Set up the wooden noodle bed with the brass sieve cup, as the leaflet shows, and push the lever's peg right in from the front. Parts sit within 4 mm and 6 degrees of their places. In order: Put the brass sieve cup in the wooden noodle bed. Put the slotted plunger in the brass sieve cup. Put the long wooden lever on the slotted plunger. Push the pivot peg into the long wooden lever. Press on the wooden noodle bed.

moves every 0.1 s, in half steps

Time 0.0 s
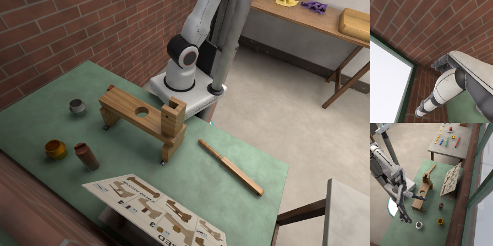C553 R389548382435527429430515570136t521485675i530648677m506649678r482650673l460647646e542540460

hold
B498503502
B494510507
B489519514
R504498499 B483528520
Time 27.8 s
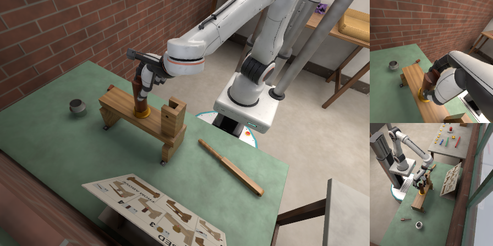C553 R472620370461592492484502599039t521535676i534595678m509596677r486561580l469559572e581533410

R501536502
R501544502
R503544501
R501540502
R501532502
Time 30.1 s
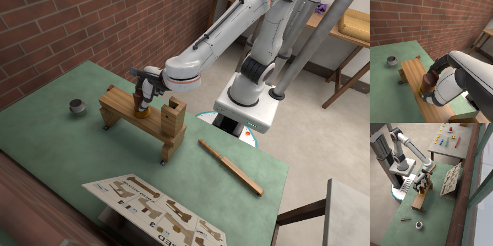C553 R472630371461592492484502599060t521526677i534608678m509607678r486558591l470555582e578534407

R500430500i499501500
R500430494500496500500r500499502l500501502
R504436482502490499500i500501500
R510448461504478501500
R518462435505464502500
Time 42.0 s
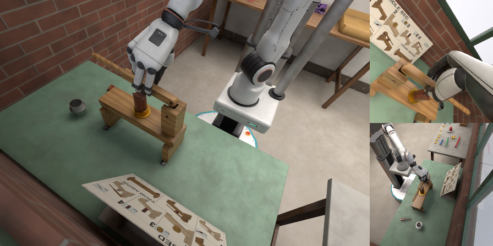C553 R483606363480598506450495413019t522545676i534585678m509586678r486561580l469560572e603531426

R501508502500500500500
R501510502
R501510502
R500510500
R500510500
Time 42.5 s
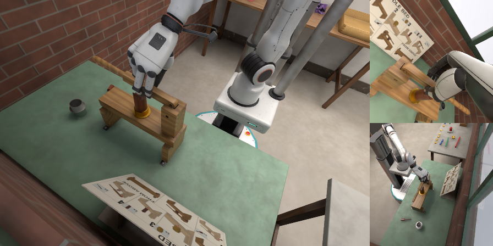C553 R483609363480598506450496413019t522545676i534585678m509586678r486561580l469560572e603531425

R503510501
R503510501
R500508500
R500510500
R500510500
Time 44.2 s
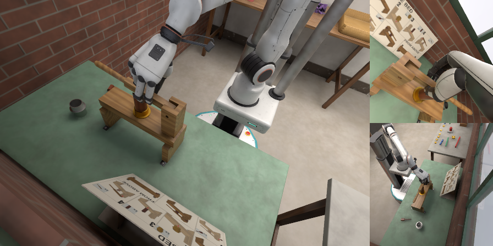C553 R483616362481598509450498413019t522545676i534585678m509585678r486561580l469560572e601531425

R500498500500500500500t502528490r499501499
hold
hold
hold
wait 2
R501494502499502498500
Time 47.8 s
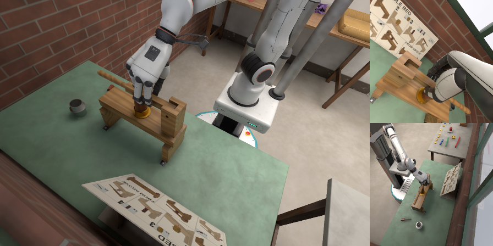C553 R482619363489599503450497414023t521543676i534587678m510587678r485561579l469560572e597531423

R502498499t500499500i500502500m499502500
Rt500497500i500504500m500504500
Rt500495500i500505500m500506500r500498506l501497504
Rt500496500i500505500r500498505l502495505
R500496500t500499500i500502500m500502500r500497509l500498505
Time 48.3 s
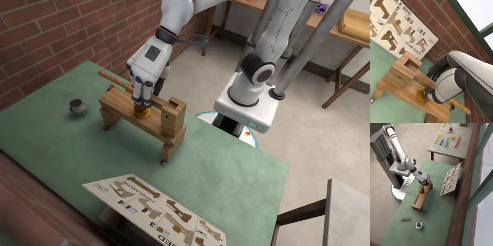C553 R483619363489599503450497414034t521538676i534593678m509594678r485559584l469557576e597531423

R500478500t500496500i500506500m500505499r500500506l500499503
R499456503t500490500i500511500m500511499r500500505l501500502
R491442516499506503500t500487500i500514500m500513500r500500503l501500502
R480444534497516503500i500509500r500500503l501500502
R462458562498528505500r500500503l501500502
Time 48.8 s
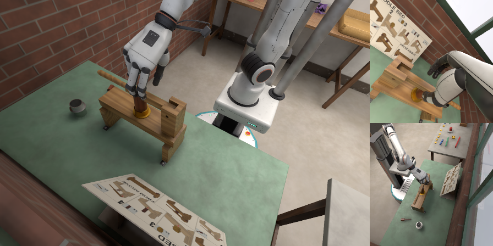C553 R480608366488599502445495417060t521526676i534607678m509607678r486558591l469556580e600531424

R449476585496538506500r500499502l501500502
R441494599496544506500l500500503
R437508606498546507500
R435522605501544504500
R433534599503542501500l501500501
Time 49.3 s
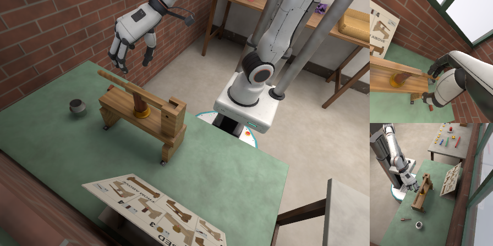C553 R464607393485599504417490445062t521525676i534608678m509608678r486557594l469556584e599531423

R429548594502540499500
R429560588501538497500
R428570580502534495500
R426578572502532495500
R427586565502530493500
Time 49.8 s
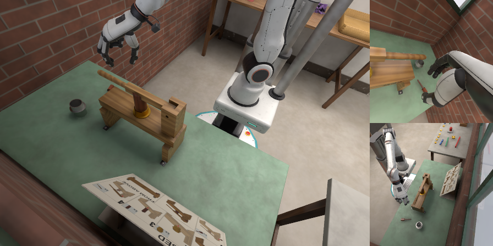C553 R444624416493600507403495477062t521525676i534608678m509608678r486557594l470556584e578533423

R429590558499526492500
R430594554499526492500
R433596551497528492500
R439596549498526494500
R443596549498526494500
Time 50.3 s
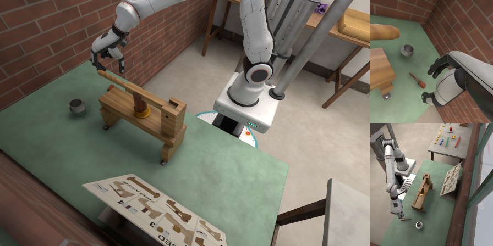C553 R427647430505600504400505500062t521525676i534608678m509608678r486557594l470556584e550543426

R454584539497522497500
R466568531497518499500
R478548522500514500500
R486536515500510500500
R494520506
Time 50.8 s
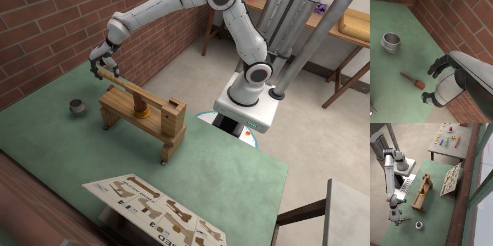C553 R417667439511599499402511518062t521525676i534608678m509608678r486557594l470556584e536554429

hold
hold
hold
hold
R501522496499500503500t500505500i500495500m500495500
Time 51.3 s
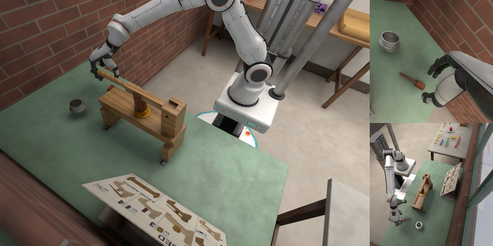C553 R416668440510600499402510518062t521525676i534608678m509608678r486557594l470556584e535554429

R500546494t500510500i500489500m500490500
R501564496499498503500t500504500i500498500m500498500
R501566497t501513498i499494499m500494498r500500497l500500497
R502550499t500501500i500497500m500497500r501500500l500500501
R502528499t500502500r500500501l500500501
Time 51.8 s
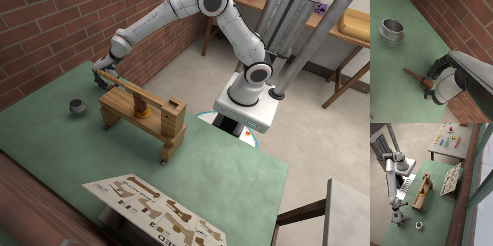C553 R416683439509600499402509517040t522537675i533598678m509598677r486557592l469556583e530560429

R502510499t500503500i500498500m500498500r500500501l501500501
Rt501516497i499493499m500493498r500500496l501501496
Rt502521495i499490498m499490497
Rt499494501i500502500m500502501r500500502l500499501
Rt499494502i500501500m500501501r500500503l500499503
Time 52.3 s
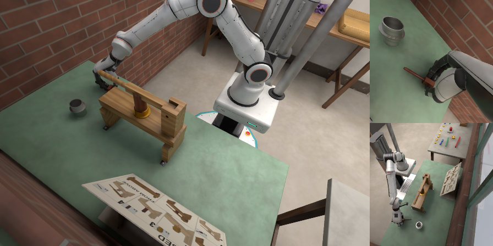C553 R416684439508600498402508517026t522545674i533592677m509593677r486557591l470556582e530560429

Rt500504499i500497499m500497499r500501500l500500501
R502502499t502519495i499491498m500491497r500500496l501501496
Rt502521494i499490498m500490497r500500496
Ri499491498r500500496l501501496
Ri499490498m499492498r499500496l501501497
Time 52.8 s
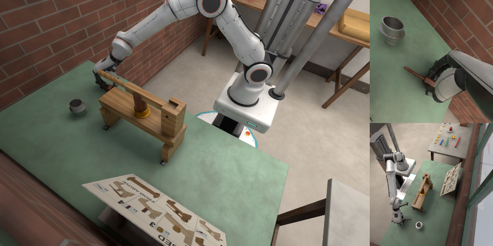C553 R416684439508600498402508517021t522547674i533590677m509590676r486557588l470557579e530560429

Rt501516495m499491497r499501496l500501497
Rt501517495i499490498r500501496l500501497
Rt501518495m500491497r500501496l500501497
hold
Rt501519494i499490497m500491497r499501497l500501497
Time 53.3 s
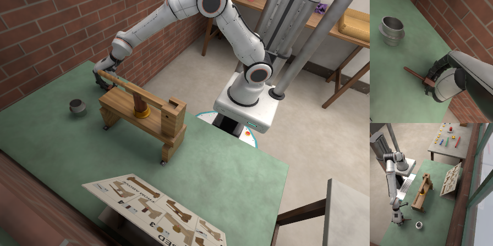C553 R416684439508600498402508517021t522547675i533589677m509589676r486558582l470558575e530560429

hold
Rr500502498
R502498499
R504478499
R508452497501502502500r499502499
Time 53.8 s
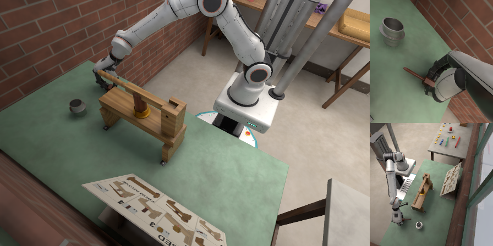C553 R416683439508600498402508517021t522547675i533589677m509589677r486560580l469559572e530560429

R517422494499508504500
R531410487498512505500
R546400480498514505500
R559400475497514503500
R568402470499514503500
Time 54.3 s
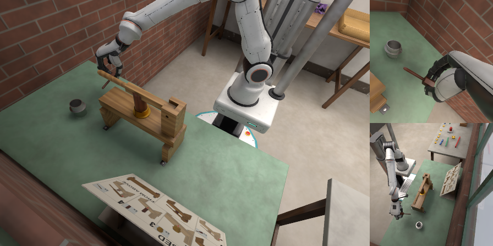C553 R427656434501600496404502529021t522547675i533589677m509589677r485561579l469559572e548545426

R577408465499514503500
R584420462501514502500
R591428458500514500500
R598436453502512499500
R602446452504512499500
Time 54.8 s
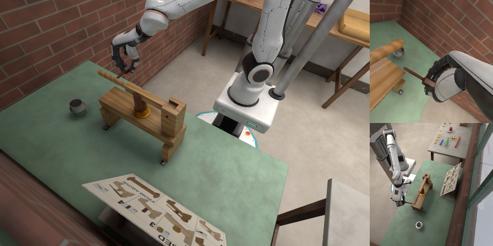C553 R451636423496600497409498541021t522547675i533589677m509589677r485561579l469559572e578533422

R606456451504510499500
R609462449506510498500
R611468449508510497500
R611474447508508499500
R608480444507506502500
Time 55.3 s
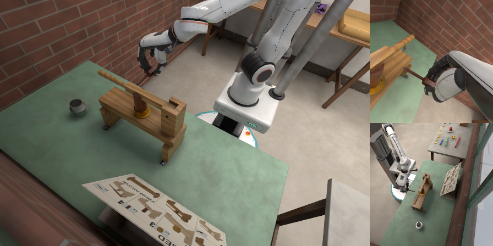C553 R481626409492600504414491550021t522547675i533589677m509589677r485561579l469559572e607532426

R607484442507506502500
R603486443507504502500
R599488443505502502500
R592490443503500501500
R588492442500500500500
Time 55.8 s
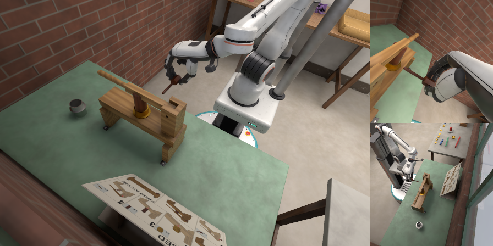C553 R508622394484598510416481551021t522547675i533589677m509589677r485561579l469559572e618537444

R578494445499500498500
R565498454499498498500
R545498465
R531500474498498494500
R518500483
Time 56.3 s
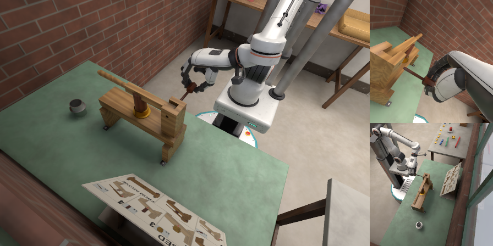C553 R522622384482598510416480551021t522547675i533589677m509589677r485561579l469559572e612538452

hold
hold
R499500498
hold
R497498497499500498500
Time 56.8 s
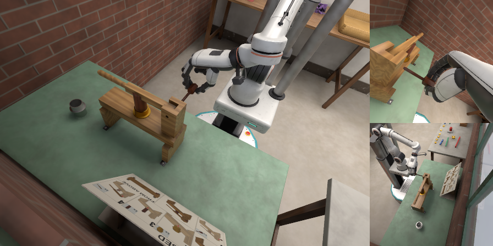C553 R522621383484598509416481551021t522547675i533589677m509589677r485561579l469559572e611538452

R494496496497500499500
R492496494497502499500
R492496494
R493498492
R495498491
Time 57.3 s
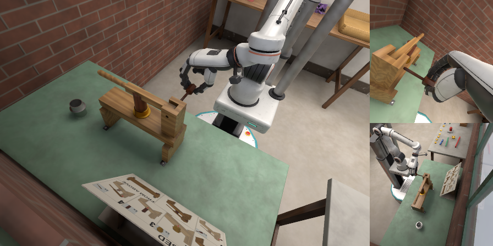C553 R520621381485599508416483552021t522547675i533589677m509589677r485561579l469559572e611537450

R495500491
R495500491
R495500491
R492500490
R492500490
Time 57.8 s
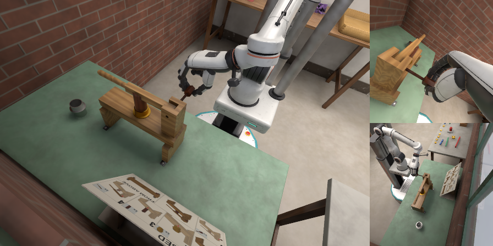C553 R519621379485598508416483552021t522547675i533589677m509589677r485561579l469559572e609536447

R495498491
R495498491
R495500491
R495500491
R495500491
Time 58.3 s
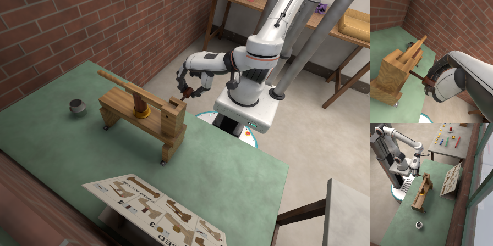C553 R517621376485598508416483552021t522547675i533589677m509589677r485561579l469559572e607535444

R492500490
R492500490
R495498491
R495498491
R495500491
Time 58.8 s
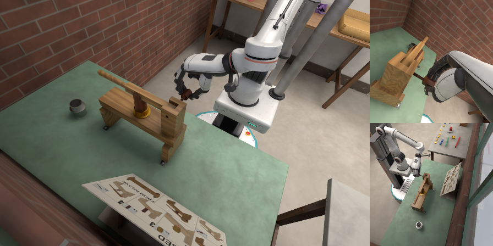C553 R516621373485598508416483552021t522547675i533589677m509589677r485561579l469559572e606534441

R495500491
R495500491
R493500492
R493500492
R495498491
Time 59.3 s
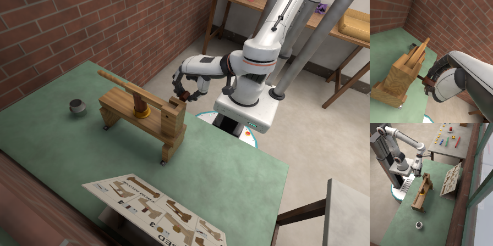C553 R514621371485598508416483552021t522547675i533589677m509589677r485561579l469559572e604533438

R495498491
R495500491
R495500491
R495500491
R493500492
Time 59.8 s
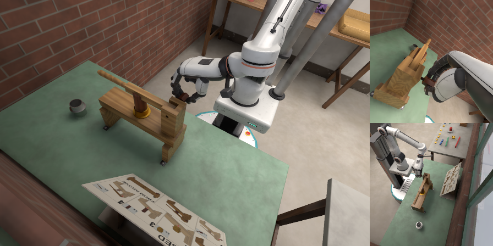C553 R513621368485598508416483552021t522547675i533589677m509589677r485561579l469559572e603532435

R493500492
R495498491
R494498489
R494500489
R495500491
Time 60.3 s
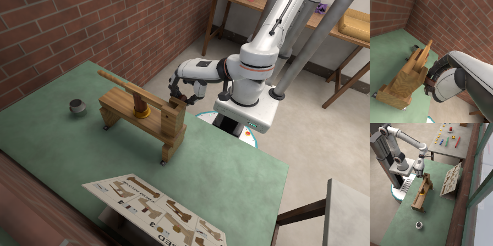C553 R511621365485598508416483552021t522547675i533589677m509589677r485561579l469559572e601532432

R495500493
R495500493
R495502491
R495502491
R496502495t503519494i498489497m499491497
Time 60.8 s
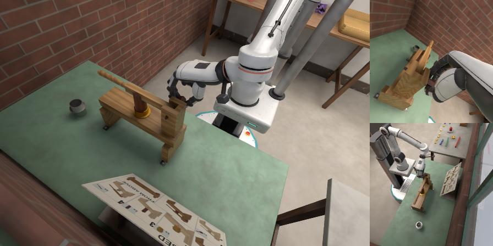C553 R510621364485598508416483552021t521547675i533589677m509589677r485561579l469559572e599531430

hold
hold
R497502497t503513496i499493498m500494498
Rt501503499i500498499m500499499
Rt500499500i500501500m500501500
Rt500499500i500502500m500502500
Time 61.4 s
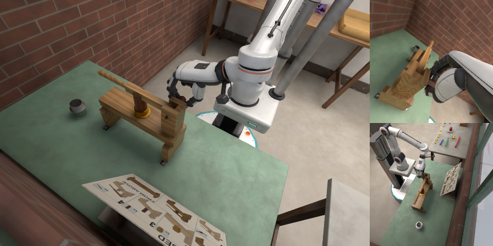C553 R510621363485598508416483552024t520545675i533590677m509591677r485561579l469559572e599531430

R500500500t501499500i500502500m500502500
Rt501498500i500502500m500503500
R501500504t501492500i501508500m500507500r500499502l500499502
R502500506t500485501i501516501m500512501r501495505l501496504
R508498516t500484501i501515501m500513501r500499507l500499506
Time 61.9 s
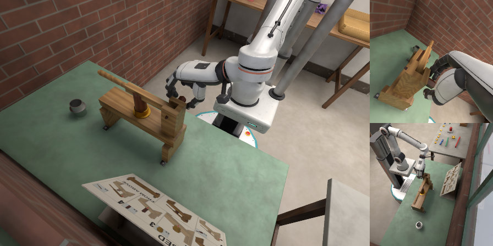C553 R510621364485598508416483552048t521533676i534603678m509601677r486558583l469556575e600532430

R517498530t500489501r500499505l501499504
R523496541r499502506l500501505
R526488546t501498500m500502500r500501505
R526472546r500500503l501500502
R526458544t500499500r500499502l501500502
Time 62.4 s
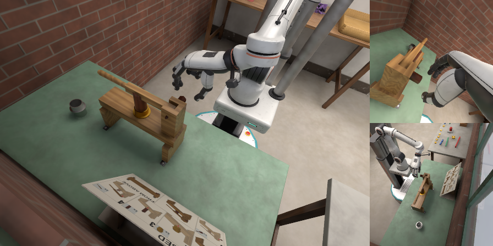C553 R516618374484598507416483551061t521526676i534608678m509608678r486559591l469557581e607534443

R525450542r500499502
R522450539l500499502
R515458531r500499502
R509472520l501499501
R505486509r500499501l501499501
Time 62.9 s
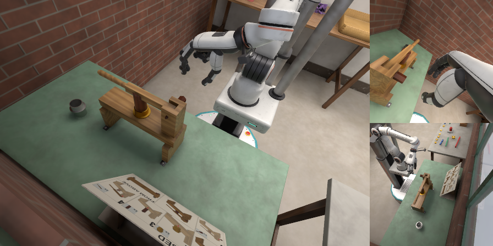C553 R521606384484598507416483551062t521525676i534608678m509609678r486557593l469556584e614539454

hold
hold
hold
hold
hold
R497500499
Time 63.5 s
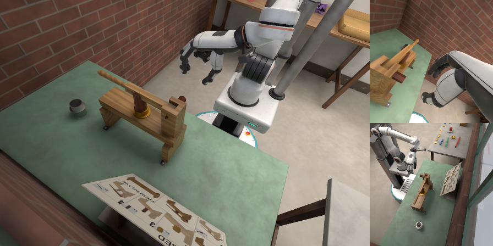C553 R522606384485598508416483552062t521525676i534608678m509609678r486557594l470555584e614539454

hold
R498500501
hold
hold
hold
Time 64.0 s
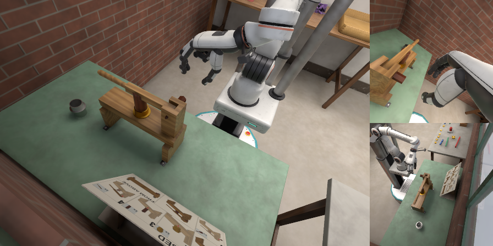C553 R521606384485598508416483552062t521525676i534608678m509609678r486557594l470555584e614539454

hold
hold
hold
hold
hold
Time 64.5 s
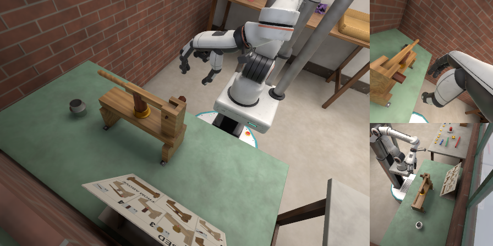C553 R521606384485598508416483552062t521525676i534608678m509609678r486557594l470555584e614539454

done
